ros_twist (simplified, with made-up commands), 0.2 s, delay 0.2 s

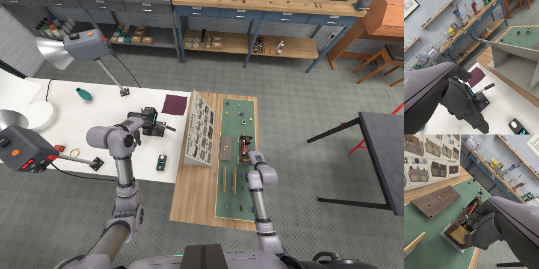R 362 -297 106, 6 -3 -100, 100 -1 6, 20, tips 15 29 125, 22 64 125, 5 64 125, -11 40 65, -27 38 58. L 480 270 319, 0 0 -100, -94 34 0, 96, tips 15 12 123, 26 -105 124, 5 -106 125, -16 -106 122, -40 -102 103. Base. Head -3 69. Camera 216 -3 939, 36 -2 -93, -5 -100 0

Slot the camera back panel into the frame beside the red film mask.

right_twist: {linear: {x: -0.066, y: 0.048, z: 0.068}, angular: {x: 0.00, y: 0.04, z: 0.82}}
right_gripper: {position: 0.020}
right_thumb: {thumb_x: 0.000, thumb_y: 0.000, thumb_z: 0.000}
right_index: {index_x: 0.000, index_y: 0.000, index_z: 0.000}
right_middle: {middle_x: 0.000, middle_y: 0.000, middle_z: 0.000}
right_ring: {ring_x: 0.000, ring_y: 0.000, ring_z: 0.000}
right_little: {little_x: 0.000, little_y: 0.000, little_z: 0.000}
left_twist: {linear: {x: 0.000, y: 0.000, z: 0.000}, angular: {x: 0.00, y: 0.00, z: 0.00}}
left_gripper: {position: 0.096}
left_thumb: {thumb_x: 0.000, thumb_y: 0.000, thumb_z: 0.000}
left_index: {index_x: 0.000, index_y: 0.000, index_z: 0.000}
left_middle: {middle_x: 0.000, middle_y: 0.000, middle_z: 0.000}
left_ring: {ring_x: 0.000, ring_y: 0.000, ring_z: 0.000}
left_little: {little_x: 0.000, little_y: 0.000, little_z: 0.000}
cmd_vel: {linear: {x: 0.000, y: 0.000}, angular: {z: 0.00}}
head: {pan: 0.00, tilt: 0.00}
